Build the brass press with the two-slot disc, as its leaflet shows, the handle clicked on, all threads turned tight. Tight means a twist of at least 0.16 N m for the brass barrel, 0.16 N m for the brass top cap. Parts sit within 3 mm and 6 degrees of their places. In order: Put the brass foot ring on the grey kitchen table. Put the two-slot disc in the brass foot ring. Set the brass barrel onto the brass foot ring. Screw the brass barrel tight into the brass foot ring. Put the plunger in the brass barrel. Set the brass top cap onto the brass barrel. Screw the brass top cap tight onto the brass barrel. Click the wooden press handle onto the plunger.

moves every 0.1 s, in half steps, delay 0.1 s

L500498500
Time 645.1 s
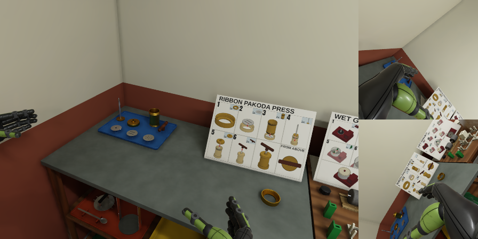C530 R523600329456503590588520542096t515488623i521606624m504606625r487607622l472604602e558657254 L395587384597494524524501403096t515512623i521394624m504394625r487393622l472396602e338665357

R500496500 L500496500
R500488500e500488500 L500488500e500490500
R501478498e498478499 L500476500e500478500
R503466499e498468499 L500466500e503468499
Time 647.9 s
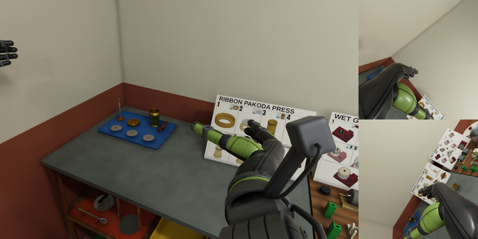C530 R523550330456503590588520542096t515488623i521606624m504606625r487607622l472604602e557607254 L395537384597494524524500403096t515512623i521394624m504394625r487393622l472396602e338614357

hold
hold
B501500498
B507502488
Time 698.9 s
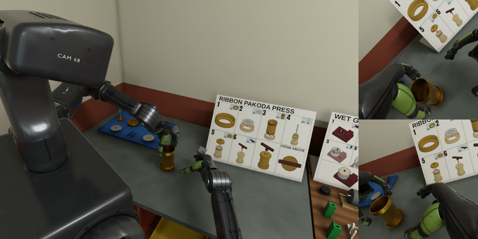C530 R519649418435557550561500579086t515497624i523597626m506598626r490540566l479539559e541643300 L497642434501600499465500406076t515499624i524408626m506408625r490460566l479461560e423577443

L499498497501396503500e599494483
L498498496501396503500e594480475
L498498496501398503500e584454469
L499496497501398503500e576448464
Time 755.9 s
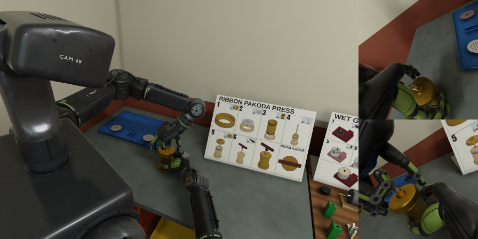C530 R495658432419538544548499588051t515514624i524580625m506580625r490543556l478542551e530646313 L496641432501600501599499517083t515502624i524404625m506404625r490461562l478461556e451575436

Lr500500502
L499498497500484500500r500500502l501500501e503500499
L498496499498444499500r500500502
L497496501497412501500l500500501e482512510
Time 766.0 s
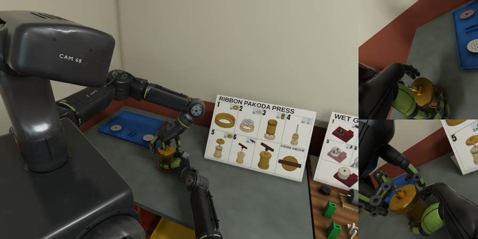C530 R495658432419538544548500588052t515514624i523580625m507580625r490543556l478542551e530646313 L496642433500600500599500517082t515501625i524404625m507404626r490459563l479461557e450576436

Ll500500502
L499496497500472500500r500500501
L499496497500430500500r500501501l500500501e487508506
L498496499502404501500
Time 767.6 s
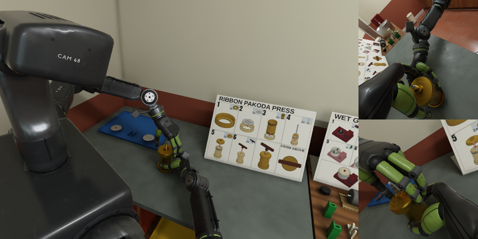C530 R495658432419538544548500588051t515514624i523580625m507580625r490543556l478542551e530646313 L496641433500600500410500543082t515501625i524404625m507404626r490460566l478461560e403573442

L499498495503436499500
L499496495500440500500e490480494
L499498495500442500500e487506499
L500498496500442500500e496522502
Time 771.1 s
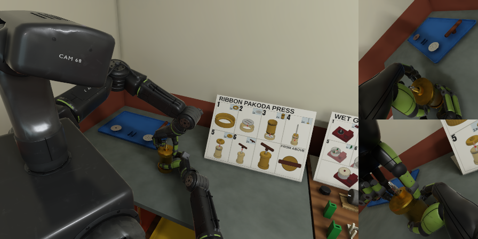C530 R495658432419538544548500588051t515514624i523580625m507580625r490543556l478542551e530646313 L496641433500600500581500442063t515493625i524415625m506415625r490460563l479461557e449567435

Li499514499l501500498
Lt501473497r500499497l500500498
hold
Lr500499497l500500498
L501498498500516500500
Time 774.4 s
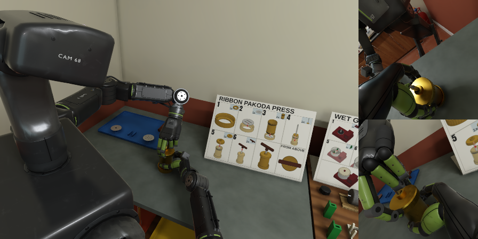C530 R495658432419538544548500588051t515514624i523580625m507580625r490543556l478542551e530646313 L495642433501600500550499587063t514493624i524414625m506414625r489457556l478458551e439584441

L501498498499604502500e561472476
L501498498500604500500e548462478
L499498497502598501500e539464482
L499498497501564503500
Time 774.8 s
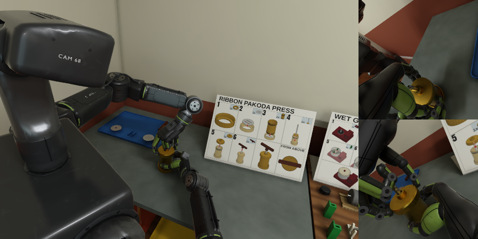C530 R495658432419538544548500588051t515514624i523580625m507580625r490543556l478542551e530646313 L495642433501600500596499527063t514493624i524415625m506414625r489457556l478458551e449577437

hold
hold
L499498497502500501500t502479498i499512499m500511498
Lt501492500i500504500m500504500
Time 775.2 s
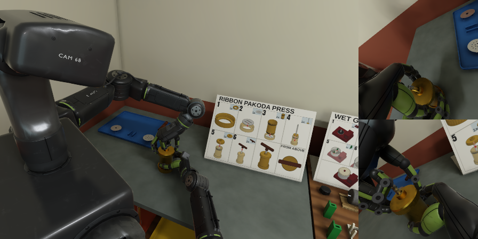C530 R495658432419538544548500588051t515514624i523580625m507580625r490543556l478542551e530646313 L495642433500600500599500517063t514493624i524415625m506414625r489457556l478458551e450576436

Lt500501500i500499500m500499500
Lt500503500i500497500m500497500
Lt500504500i500495500m500495500
Lt501508500i500490500m500491500r500500503l500500502
Li500493500r501503506l501502505
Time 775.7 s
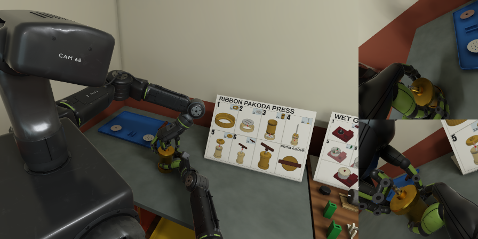C530 R495658432419538544548500588051t515514624i523580625m507580625r490543556l478542551e530646313 L495642433500600500599500517075t514498624i524409625m506409625r489457556l478458551e450576436

Lt501504500m500496500r500501504l501503505
Lr500502506l501502505
Lr500501505l500500503
Lr500502503l500500502
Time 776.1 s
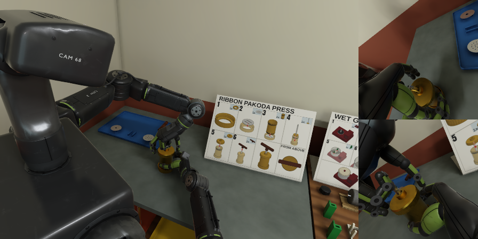C530 R495658432419538544548500588051t515514624i523580625m507580625r490543556l478542551e530646313 L495642433500600500599500517083t515502624i524405625m506405625r490460564l478461558e450576436

Lr500500502l501500502
L499498497500496500500l501500501
L499496497500460500500
L499496497500420500500e486512508
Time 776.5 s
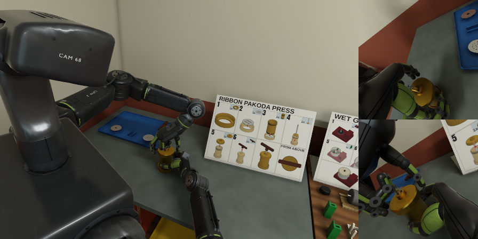C530 R495658432419538544548500588051t515514624i523580625m507580625r490543556l478542551e530646313 L495642433500600500596500529083t515502624i524405625m506405625r490460566l479461559e450577436

L499496497501400498500
L499496497501396498500e458510519
L498498499500396500500
L499498497500396500500e434502521
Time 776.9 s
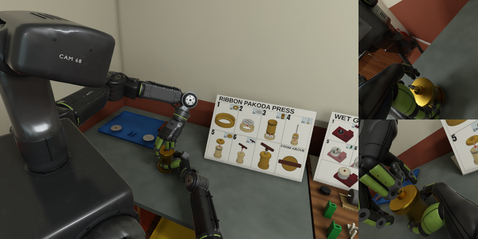C530 R495658432419538544548500588051t515514624i523580625m507580625r490543556l478542551e530646313 L496642433500600500548500588083t515502624i524405625m506405625r490460566l479461559e440579440

L499498497500398500500
L499496497501396498500
L499498497501396498500e407498511
L500496496501396498500
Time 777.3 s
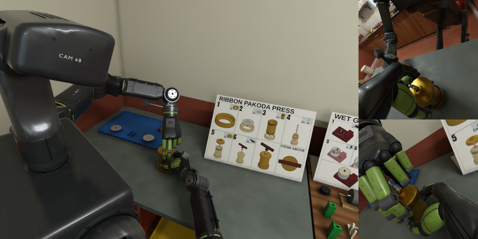C530 R495658432419538544548500588051t515514624i523580625m507580625r490543556l478542551e530646313 L495642433499600500471499596083t515502624i524405625m506405625r490460566l479461559e421579444

L500496496501396498500e410482497
L499498495501398498500
L499496495501410498500
L500496496501426498500
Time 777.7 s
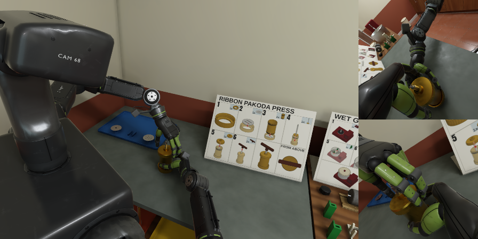C530 R495658432419538544548500588051t515514624i523580625m507580625r490543556l478542551e530646313 L495642433499600500413499550083t515502624i524405625m506405625r490460566l479461559e404574442

L502498497501434498500e477468491
L500498496500436500500
Ri499488499m499486497 L499496495500440500500e489490495
L499496495500442500500e486518501
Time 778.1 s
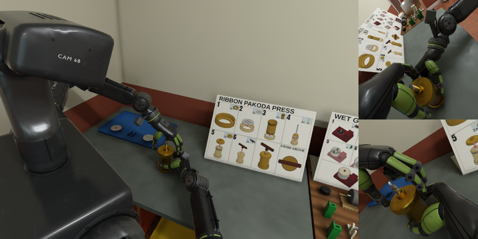C530 R495658432419538544548500588051t515514624i523580625m507580625r490543556l478542551e530646313 L495642433500600500400500504083t515502624i524405625m506405625r490460566l479461559e400569441

L499498497500440500500e498532503
L501498498502432501500e505540508
L501498498503422499500e523542509
L501496498503412499500
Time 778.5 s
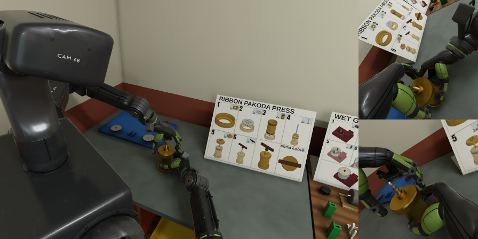C530 R495658432419538544548500588051t515514624i523580626m506580625r490543556l478542551e530646313 L495642433500600500411499454083t515502624i524405625m506405625r490460566l479461559e401577442

L501496498502404501500
L504496498502426501500
L502498497503466499500
hold
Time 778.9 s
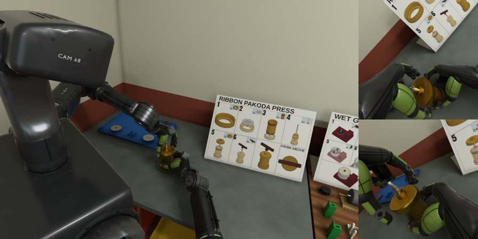C530 R495658432419538544548500588051t515514624i523580626m506580625r490543556l478542551e530646313 L496641433501600500445501417083t515502624i524405625m506405625r490460566l479461559e413578444

hold
L499498497499500502500
hold
Lt500495500i500505500m500505500
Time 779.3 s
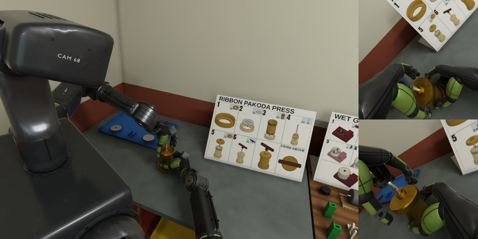C530 R495658432419538544548500588051t515514624i523580626m506580625r490543556l478542551e530646313 L495642433500600500445500416083t515502624i524405625m506405625r490460566l479461559e413578444

hold
Li500505500m500505500
Lt500496500i500505500m500505500
Lt500496500i500505500m500505500
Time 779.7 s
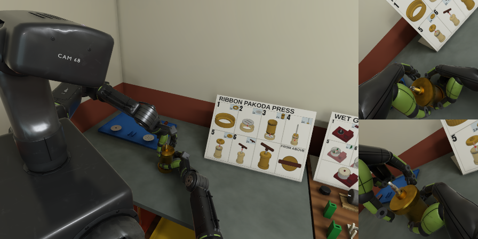C530 R495658432419538544548500588051t515514624i523580626m506580625r490543556l478542551e530646313 L496641433500600500445500416071t515497624i524411625m506411625r490460566l479461559e413578444

Lt500496500i500505500m500505500
Lt500496500i500505500m500505500
Lt500495500i500503500m500503499
Lt501484500i499507500m500507499r500500498l500500498
Lt501474498i499512500m500511498r500500497
Lt501473497i499513499m500512498l501500497
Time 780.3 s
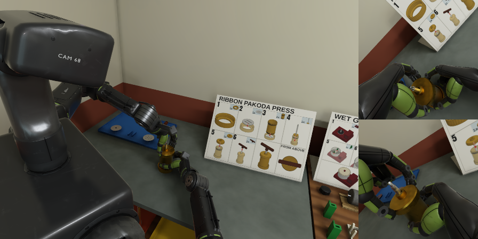C530 R495658432419538544548500588051t515514624i523580626m506580625r490543556l478542551e530646313 L496641433500600500445500416064t515493625i524414625m506414625r490460564l479460558e413578444

Lt502473497i499515499m500514498r500500497
Lr500500497l501499498
Ll500500498
Lr500500497l500500498
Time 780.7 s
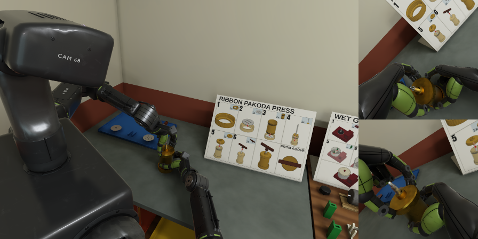C530 R495658432419538544548500588051t515514624i523580626m506580625r490543556l478542551e530646313 L496641433500600500445500416063t515493625i524415625m506414625r490460561l479460555e413578444

hold
L500500496500510500500r500499497l500499498
L500500496500548500500
L499502497500582500500
L498500496501588498500r500499498l500499498e436494489
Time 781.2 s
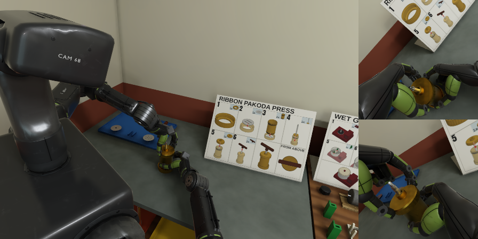C530 R495658432419538544548500588051t515514624i523580626m506580625r490543556l478542551e530646313 L496642433499600500427499432063t515493625i524415625m506414625r490459558l478459553e405579443

L498502496499582497500
L498502496498576499500
L498500496500570500500r499498499
L498502496500566500500e503496499
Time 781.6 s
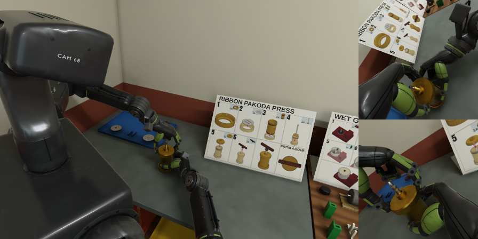C530 R495658432419538544548500588051t515514624i523580626m506580625r490543556l478542551e530646313 L496642433499600500401499486063t515492625i524415625m506414625r490458556l478458551e398577441

L499502497498566499500
L499500497498570499500e513524506
L499500497498572499500e521546508
L499502497498578499500
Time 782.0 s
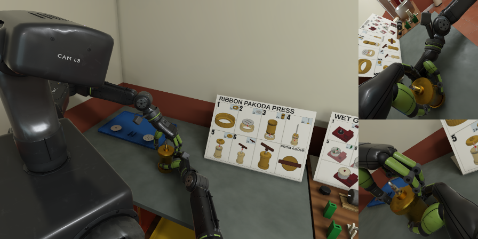C530 R495658432419538544548499588051t515514624i523580626m506580625r490543556l478542551e530646313 L496641433499600500407499537063t516493625i524415625m506415625r489457556l478458551e402582442

Rt500527494m500487497 L498502496498590499500
L499500497500600500500
L499500497500602500500
L499500497497604501500
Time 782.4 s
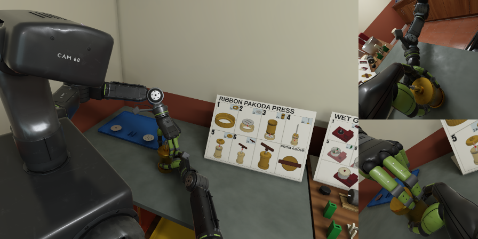C530 R495658432419538544548500588051t515514624i523580626m506580625r490543556l478542551e530646313 L496642433500600501452499588063t517493625i524415625m506415625r489457556l478458551e417587444

L497502498499604502500t498473496e600500493
L497500498499586502500
L498498499499544502500t494473496m501512498
Lt488474496
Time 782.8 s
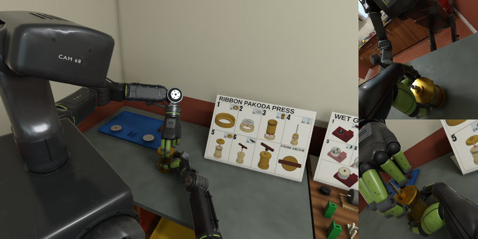C530 R494658432419538545548499587051t516513624i523579626m506579625r490543556l478542551e530647313 L496642433501600500515500599062t524492625i523414625m505416625r489457556l478458551e431587442

L497500498
Lt485474496
Rt499516497i500494499m500493499 L499500497t493486499i500508500m501507499
Rt500502500i500499500m500499500 Lt500499500i500501500m500501500
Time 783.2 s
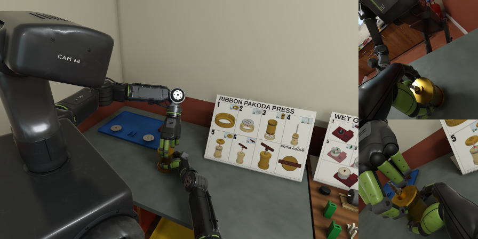C530 R494658432419538546549499587052t516513625i523579625m506579625r490543556l478542551e529647313 L495642433500600500515500599062t523492624i522414625m504415625r489457556l478458551e431587442

Rt500498500i500502500m500502500 L499500497500506500500t501502500i500498500m500498500
Rt500496500i500504500m500504500 Lt501504500i500496500m500496500
Rt500491499i500509500m500509500r500499502l500499501 Lt498509500i500491500m500490500r500501502l500501501
Rt499488500i500512500m500513501r500498504l500499504 Lt494513500i501486500m501486500r500502504l500501504
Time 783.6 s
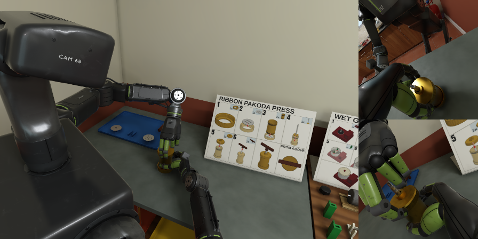C530 R495658432419538545548500588061t517508624i524584625m506584625r490543556l478542551e530646313 L496642433500600500518500598072t524497625i522409625m504411625r490457556l478459551e432587442

Rt499493500i500508500m500508501r500499503l501498506 Lt493510500i501491500m502489500r501503505l500501503
Rt499498500i500503500m500503500r500499506l500500504 Lt494504500m502495500r500501506l501501505
Rt499502500r500499505l500500502 Lt496500500r500500504
Rm500499500r500500504l500500502 Lr500500504l500500503
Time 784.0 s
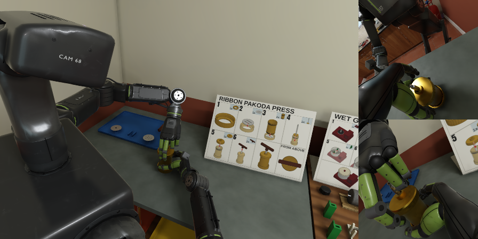C530 R495658432419538544548500588075t516501624i524592626m506592625r490541562l478540556e530646313 L495642433500600500518500598091t517506625i523400626m506400625r490459563l478460556e432587442

Rr500500502 Ll500500502
Rr500500502 Lr500500502
Rl500500501 Lr500500502
Ll501500501
Rr500500501l501500501
hold
R502496497 L499494497t500496500i500504500m500504500l500501501
R521494485l500499501 L501472498t500489500i500512500m500512500e504480500
